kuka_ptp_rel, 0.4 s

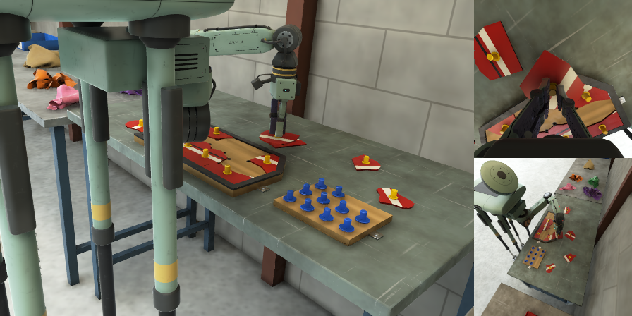R joints -72 101 71 126 -110 -98 -24, 587 41 88, 0 0 -100, -56 -83 0, 11. Torso joints 619. Base. Camera -257 -712 446, 63 68 -37, 75 -66 6

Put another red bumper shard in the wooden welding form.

PTP_REL {A1 -17.11, A2 -0.69, A3 -1.98, A4 5.37, A5 -1.41, A6 0.18, A7 22.46}
GRIP(0.3)
